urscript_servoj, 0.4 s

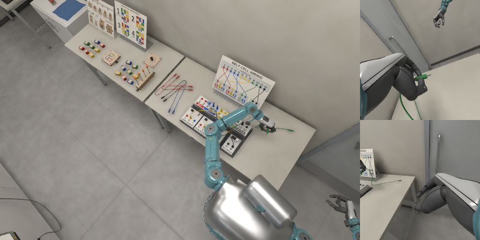R joints 68 112 -70 131 125 -27 20, 378 -322 1063, 6 70 -71, 100 -9 -1, 8, tips 15 30 124, 16 64 126, 6 43 74. L joints 75 39 -56 75 113 -73 -42, 548 141 1024, -14 -33 -93, -30 91 -28, 1, tips 18 -35 105, 19 -57 108, 6 -45 62. Torso joints 300. Base. Camera -76 168 2387, 23 34 -91, 62 -78 -13
servoj([1.1928, 1.9507, -1.2203, 2.2883, 2.1846, -0.4741, 0.3519]) # right
rq_move(233) # right
set_thumb([0.015, 0.030, 0.124]) # right
set_index([0.016, 0.064, 0.126]) # right
set_middle([0.006, 0.043, 0.074]) # right
servoj([1.3131, 0.6771, -0.9734, 1.3100, 1.9769, -1.2675, -0.7354]) # left
rq_move(252) # left
set_thumb([0.018, -0.035, 0.105]) # left
set_index([0.019, -0.057, 0.108]) # left
set_middle([0.006, -0.045, 0.062]) # left
set_torso([0.300])
set_base([0.000, 0.000, 0.0000])

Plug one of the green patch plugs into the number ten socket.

servoj([1.1918, 1.9511, -1.2188, 2.2891, 2.1826, -0.4738, 0.3537]) # right
set_thumb([0.015, 0.029, 0.124]) # right
set_index([0.015, 0.064, 0.125]) # right
servoj([1.3150, 0.7656, -0.8669, 1.2940, 1.9845, -1.4126, -1.2208]) # left
rq_move(255) # left
set_thumb([0.020, -0.041, 0.103]) # left
set_index([0.020, -0.050, 0.104]) # left
set_middle([0.006, -0.046, 0.062]) # left
set_base([0.000, 0.000, 0.0002])
